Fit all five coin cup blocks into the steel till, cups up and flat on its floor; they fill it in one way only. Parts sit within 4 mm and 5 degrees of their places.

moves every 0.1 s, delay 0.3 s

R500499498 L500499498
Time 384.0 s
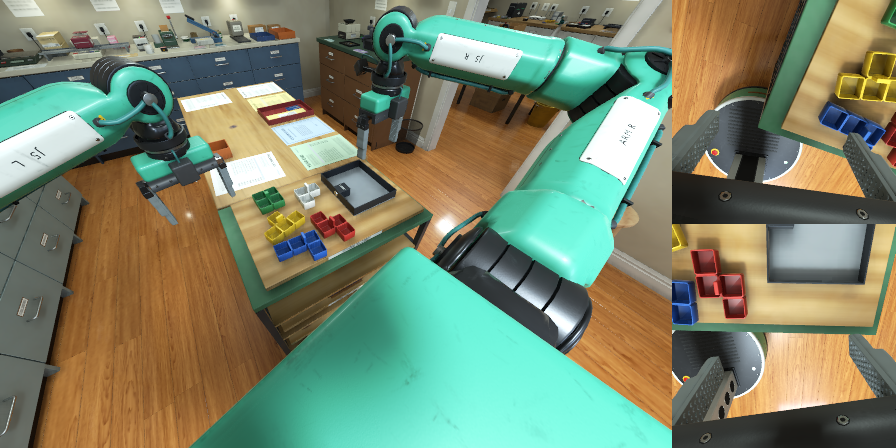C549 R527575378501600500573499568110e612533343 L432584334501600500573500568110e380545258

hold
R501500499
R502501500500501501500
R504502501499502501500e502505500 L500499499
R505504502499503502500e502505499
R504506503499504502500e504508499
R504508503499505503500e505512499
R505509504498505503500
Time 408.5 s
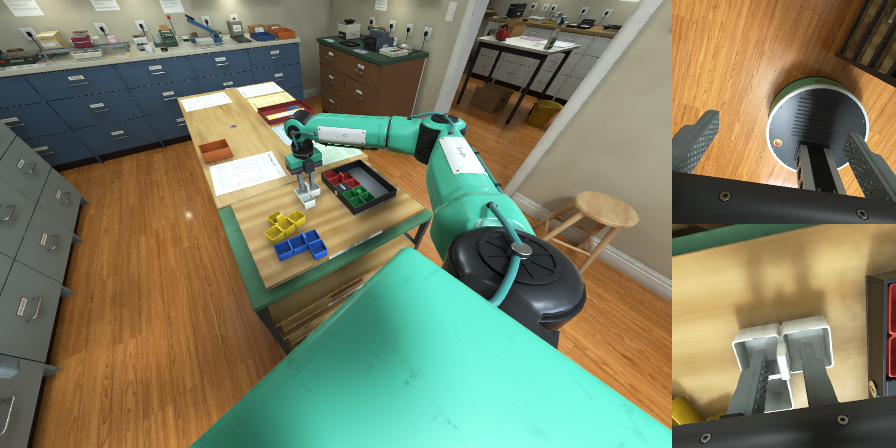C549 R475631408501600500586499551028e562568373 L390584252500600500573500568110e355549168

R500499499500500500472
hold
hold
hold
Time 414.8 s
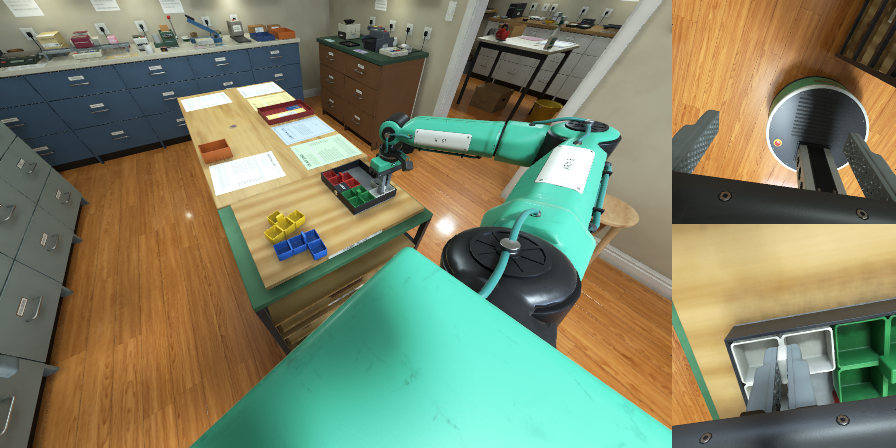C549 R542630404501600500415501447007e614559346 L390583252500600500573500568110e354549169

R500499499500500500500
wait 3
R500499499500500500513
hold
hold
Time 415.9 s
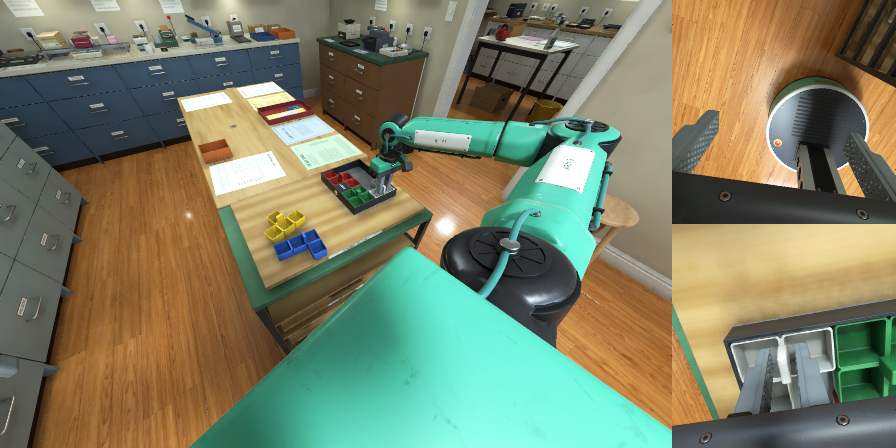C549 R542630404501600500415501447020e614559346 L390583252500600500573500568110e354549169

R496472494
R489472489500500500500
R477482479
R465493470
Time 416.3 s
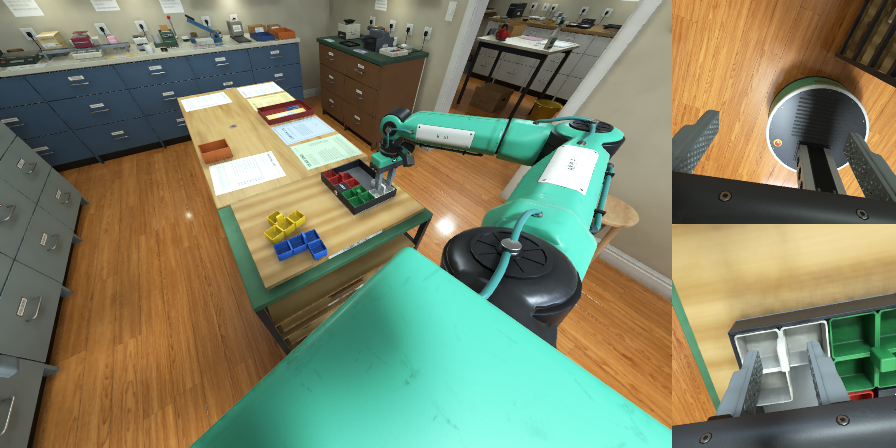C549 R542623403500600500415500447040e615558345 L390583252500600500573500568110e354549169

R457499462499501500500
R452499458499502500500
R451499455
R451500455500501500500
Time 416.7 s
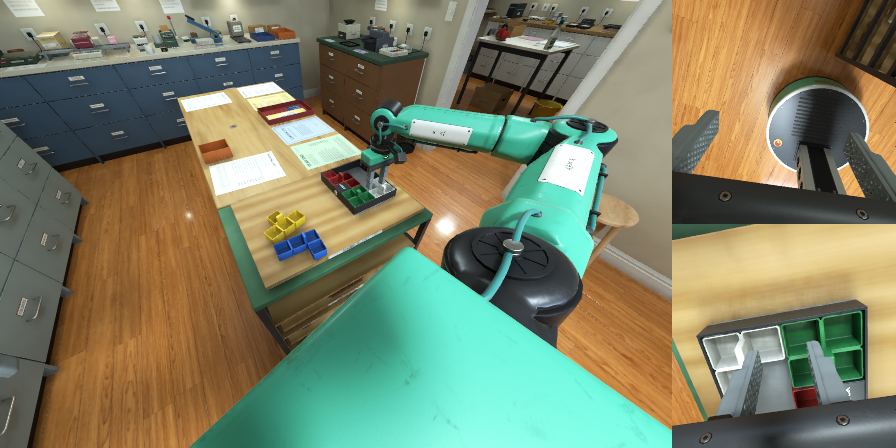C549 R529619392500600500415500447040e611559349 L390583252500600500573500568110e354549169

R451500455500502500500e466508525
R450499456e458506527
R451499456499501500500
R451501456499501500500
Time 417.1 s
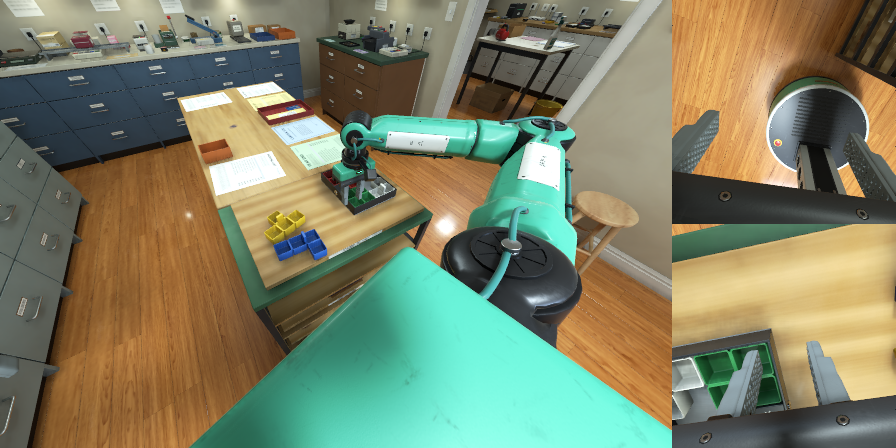C549 R508619374501600500414501450040e599563358 L390583252500600500573500568110e354549169

R454503459
R459504463500501500500
R470505472
R481504482
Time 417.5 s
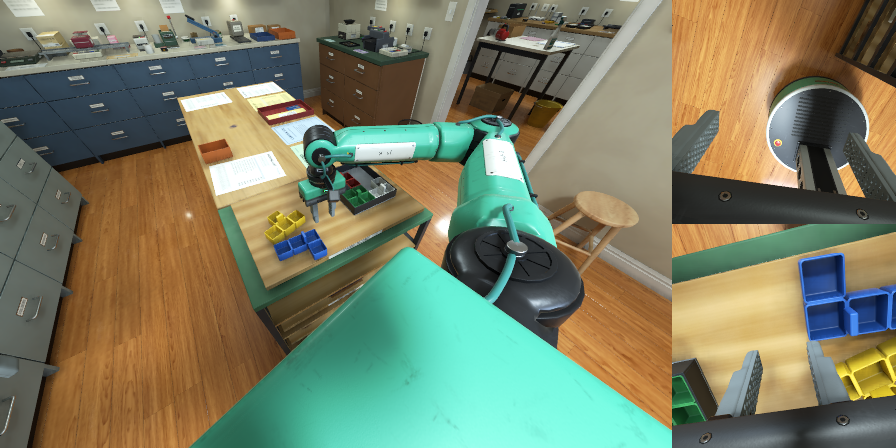C549 R487620357501600500413501451040e579567368 L390583252500600500573500568110e355549169

R492502492
R499500497
hold
hold
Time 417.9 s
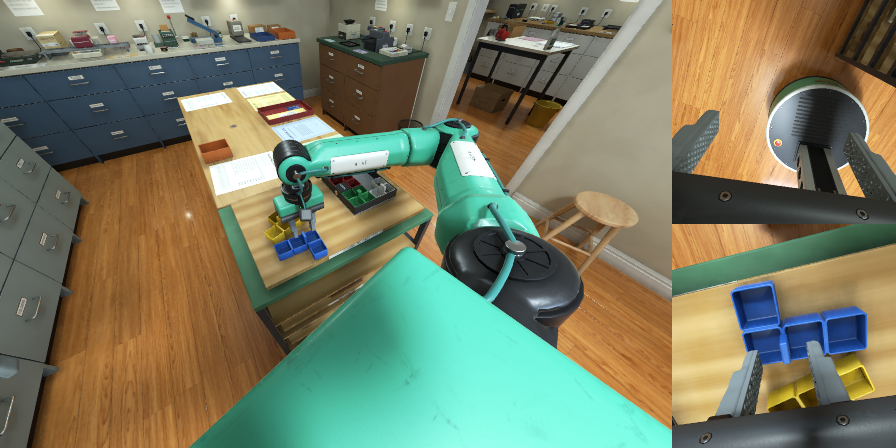C549 R478621348501600500412501452040e568570372 L390583252501600500573500568110e355549169

hold
hold
hold
R501500500
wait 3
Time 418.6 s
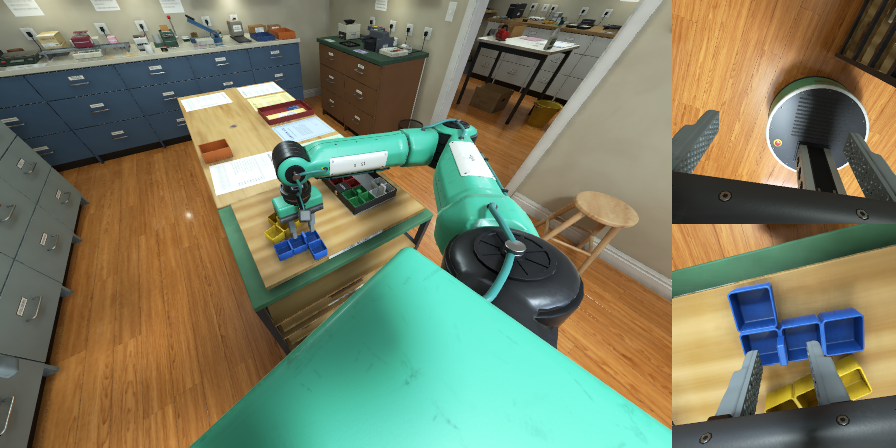C549 R478622348501600500412501452040e568570372 L390583252500600500573500568110e355549169

R501505502500501500500
R501512504
R501518504
R501518502500500500488e499505499
R501515500e500502500
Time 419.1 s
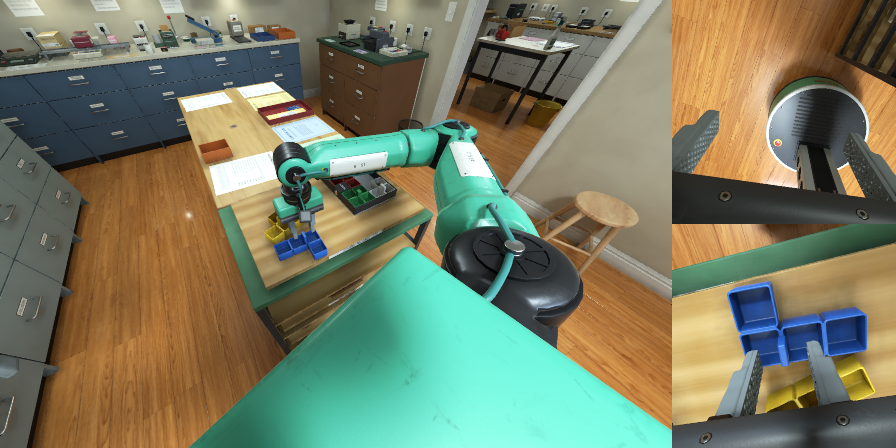C549 R478624349501600500412501453040e568571372 L390583252501600500573500568110e355549169

R500509500
R500504500
hold
hold
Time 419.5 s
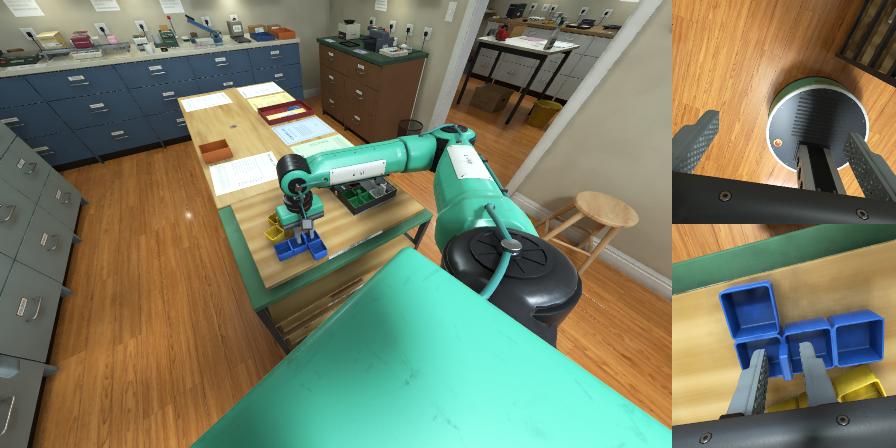C549 R478631350501600500412501452028e569572371 L390583252500600500573500568110e355549168

R501499499500500501472
hold
hold
hold
hold
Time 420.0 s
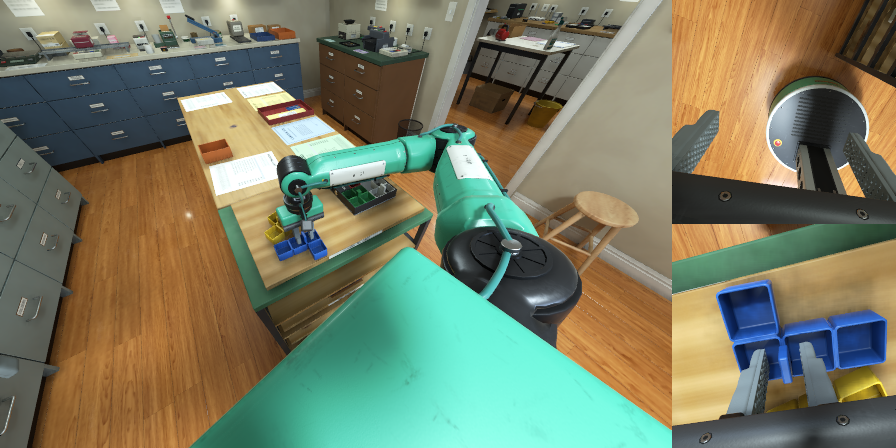C549 R478631350500600500412500452013e569572371 L390583252501600500573500568110e355549168

hold
R500488499
R501475499
R501463500
R502460503
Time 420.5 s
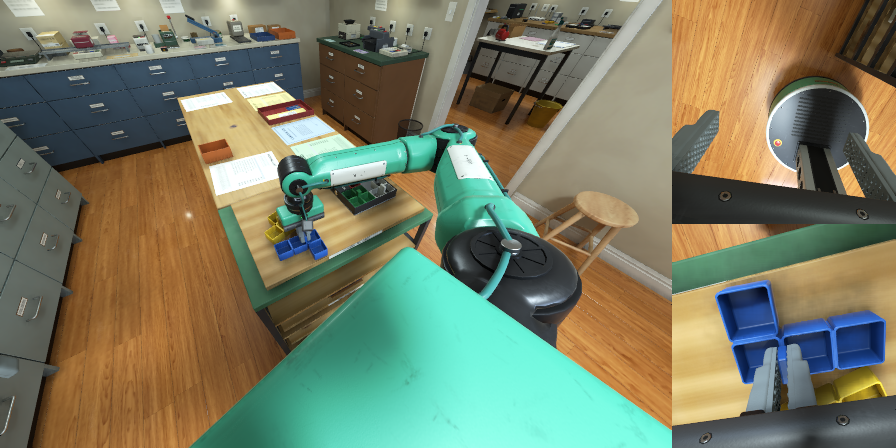C549 R478630350500600500412500452007e569572371 L390583252500600500573500568110e355549168

R506469512
R511483524
R518494538500499500500
R522498550
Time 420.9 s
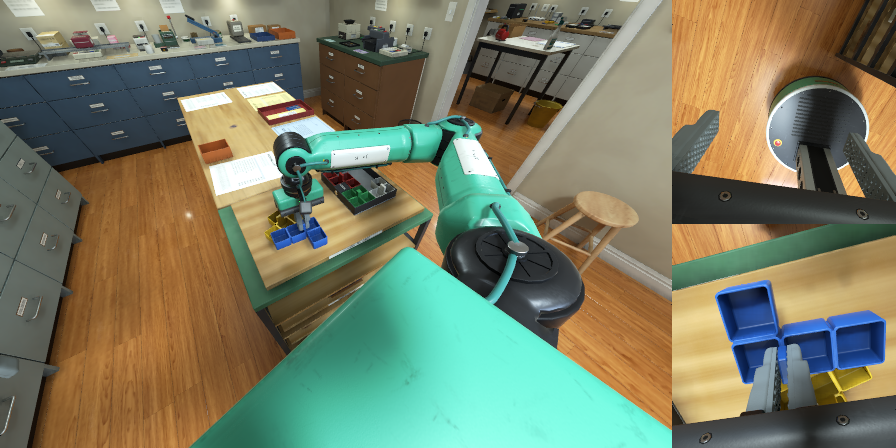C549 R479615352500600500412500453007e570567372 L390583252501600500573500568110e355549169

R525499556501499500500
R526499557501498500500e521494492
R526499557
R526499558501499500500
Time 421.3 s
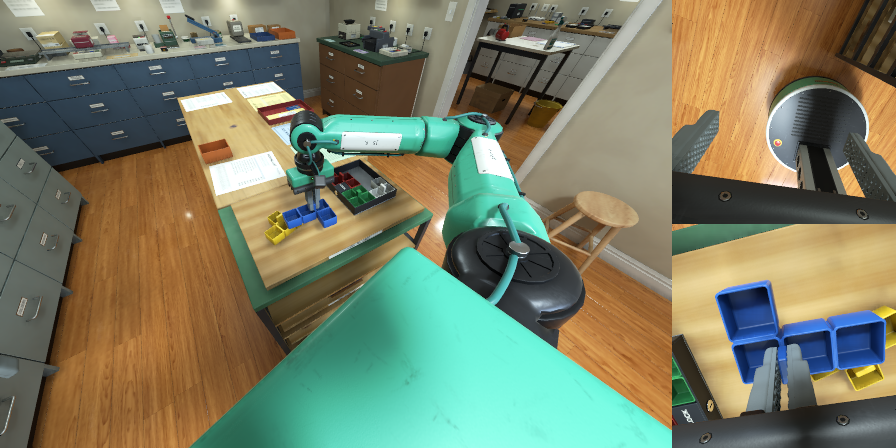C549 R488614371500600499413500451007e580565368 L390583252500600500573500568110e355549168

R526499558501499500500
R525499558501498500500
R525499557
R526499557501499500500
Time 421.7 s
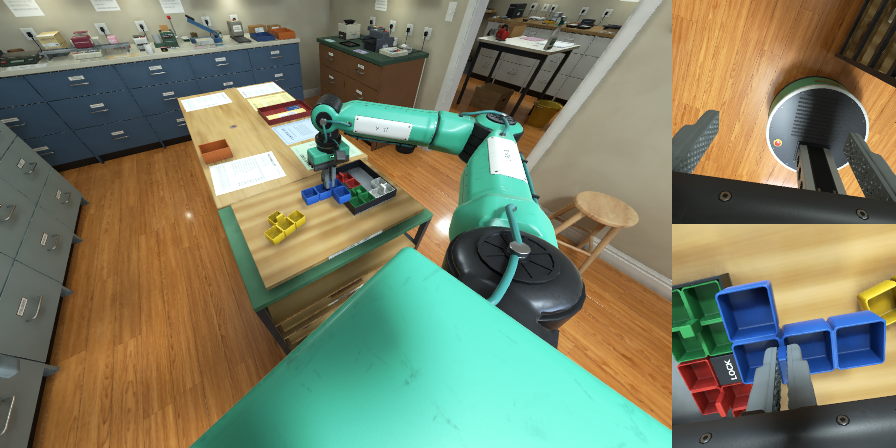C549 R498614396500600499414500450007e586564366 L390584252500600500573500568110e355549168

R526499558501499500500
R525499557501499500500e485499507
R523499553501498500500e482498508
R520500546e481498508
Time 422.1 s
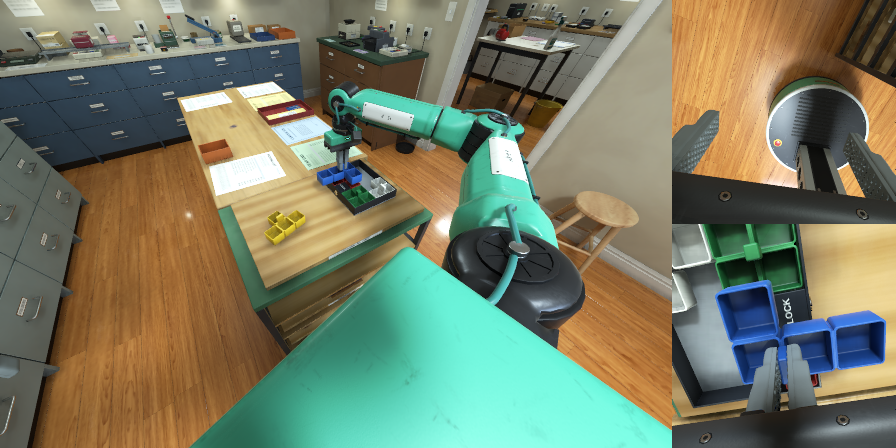C549 R509614420500600499415500448007e585564366 L390583252500600500573500568110e355549168

R514506532
R508512519
R502514507
R500512501
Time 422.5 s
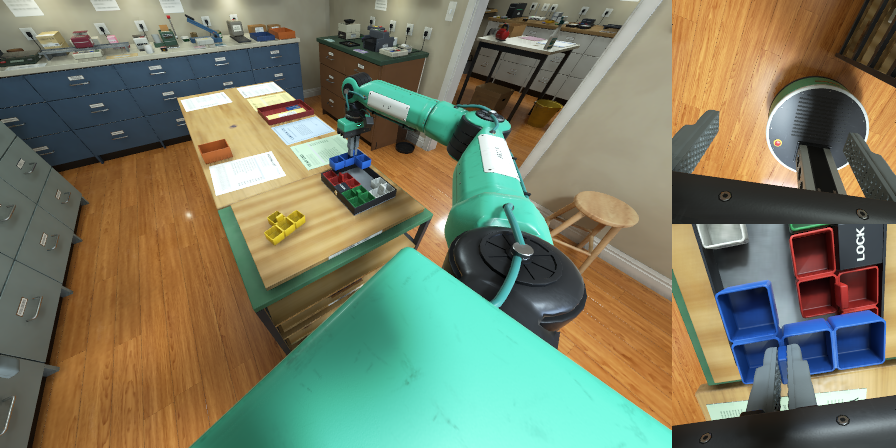C549 R518615439500600499416499446007e579564369 L390583252500600500573500568110e355549168

R500506499
hold
hold
hold
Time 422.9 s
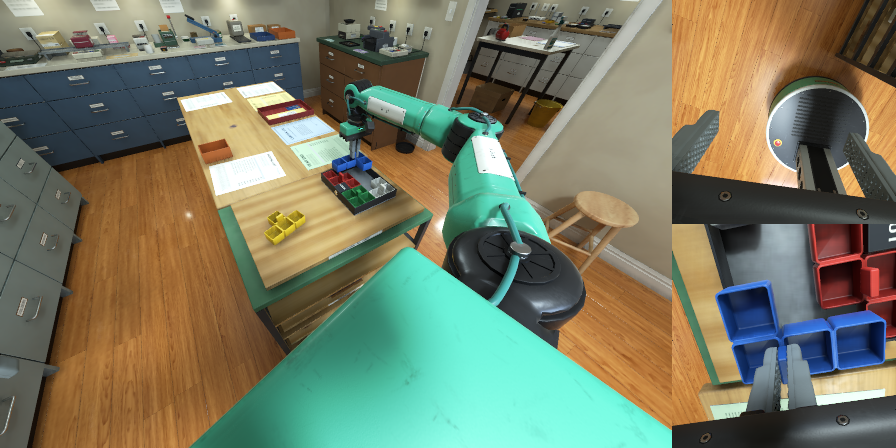C549 R519621441501600499416500446007e578565369 L390583252500600500573500568110e355549168

hold
R499498498
hold
hold
R500498498
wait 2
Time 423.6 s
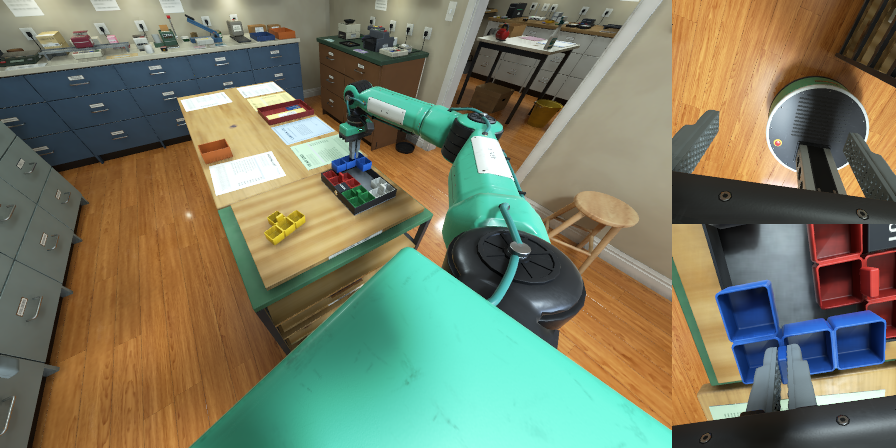C549 R518621441500600500416500446007e578565369 L390583252500600500573500568110e355549168

R501499498
R503500497
R505501497500501500500
R504502497
R502503497
R500504498
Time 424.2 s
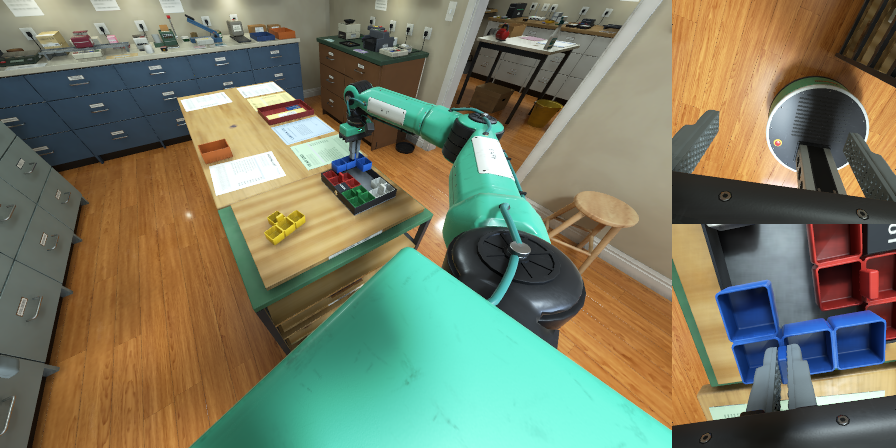C549 R519621441500600500416500446007e578565369 L390583252500600500573500568110e355549168

R500505499
R500505499
R500505498
R500504498
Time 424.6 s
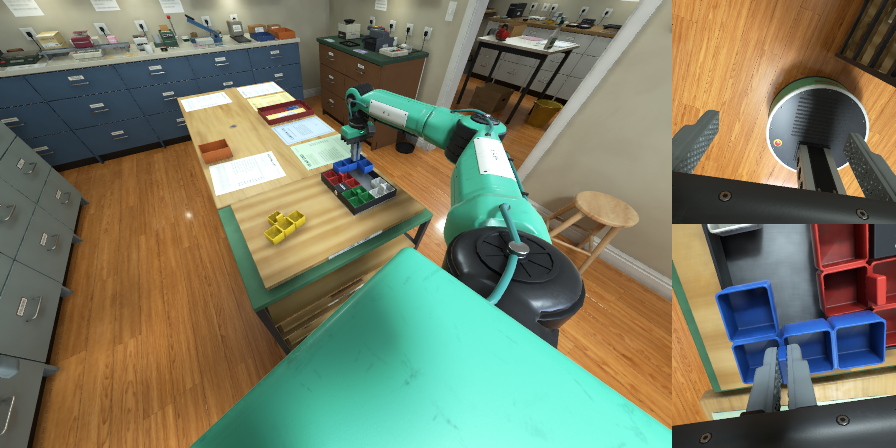C549 R520623440500600499415500447007e579566368 L390583252500600500573500568110e355549168

R500504499
R500504499
R500504499
R500504499
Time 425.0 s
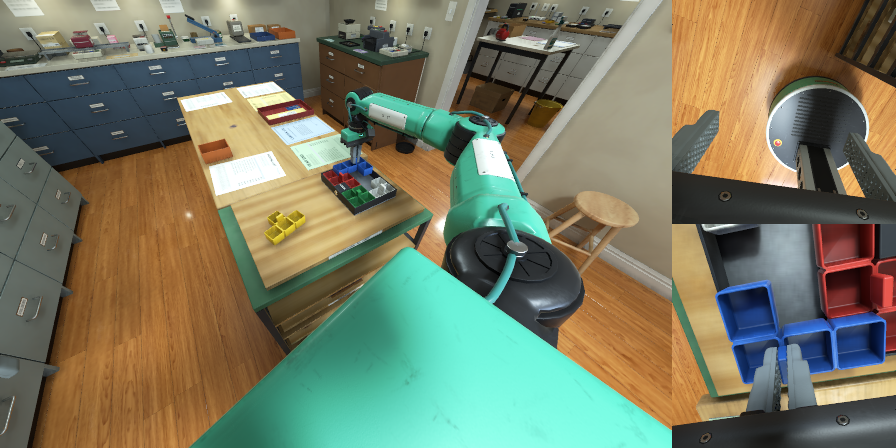C549 R520626440500600500415500447007e579567368 L390583252500600500573500568110e355549168

R500505498
R500505498
R501504499
R500503499
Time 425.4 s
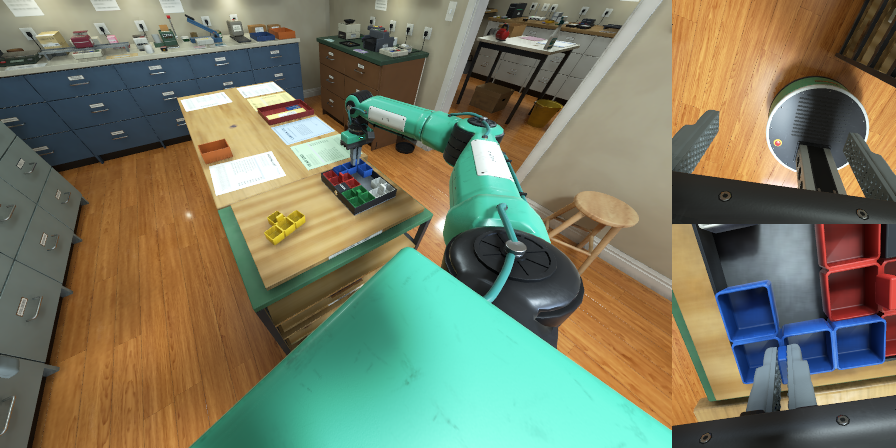C549 R520628440500600499415500447007e579567368 L390583252500600500573500568110e355549168

R500501499
hold
hold
R500500499501501501513
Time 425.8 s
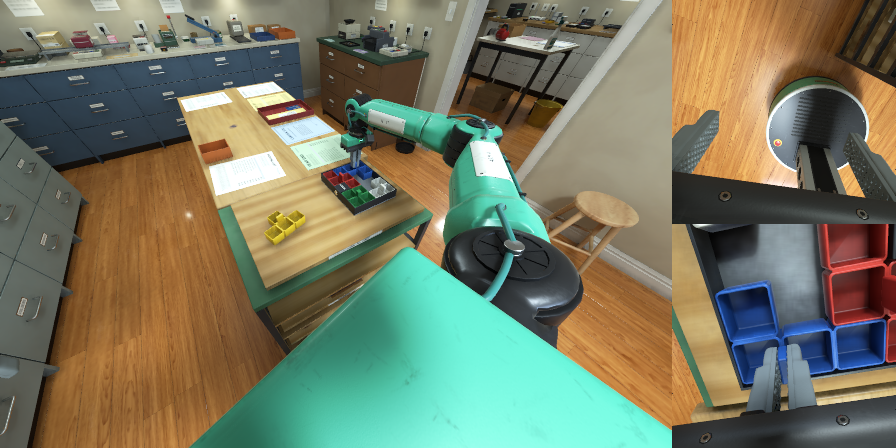C549 R520630440501600499415501447007e578568369 L390583252500600500573500568110e355549168

hold
hold
hold
R500495499500500500506
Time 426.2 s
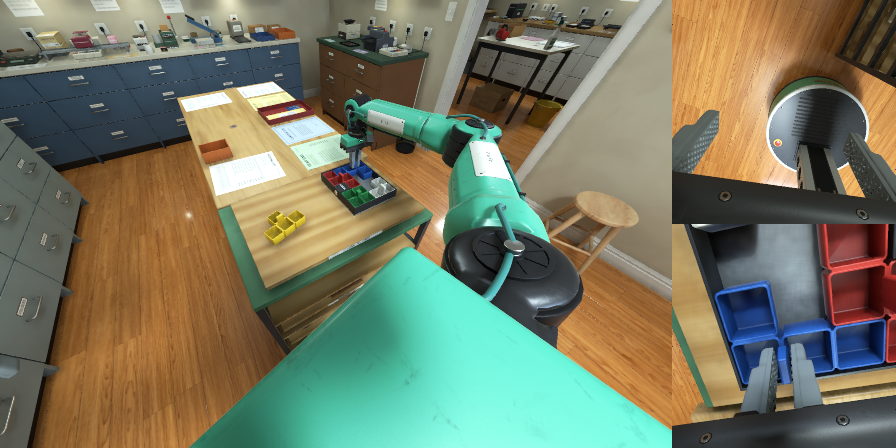C549 R520630440501600500415501447020e579568368 L390583252500600500573500568110e355549168

R500485499
R499476497500498500514
R496471493500495500500
R490475486500491500500
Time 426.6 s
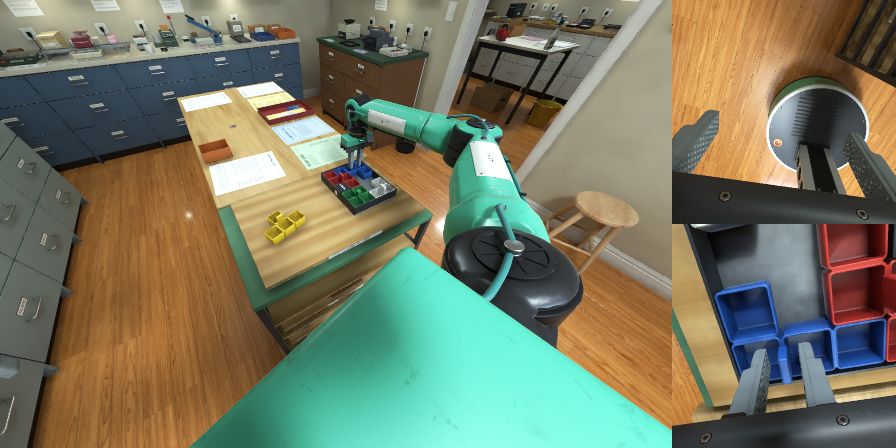C549 R520628440501600500415500448026e579567368 L390583252500600500573500568110e355549168

R479484475500483500500
R470494463500474500500
R464499455500468500500
R461500452500465500500
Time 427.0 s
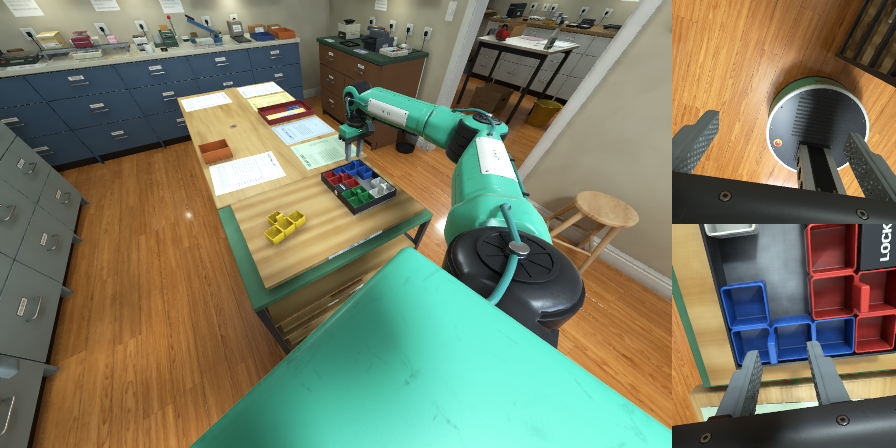C549 R515619435501600500423500436040e580565368 L390583252500600500573500568110e355549168

R460499450500464500500e490500504
R459499450499464500500e487498505
R459499450499464500500
R459499450499464501500
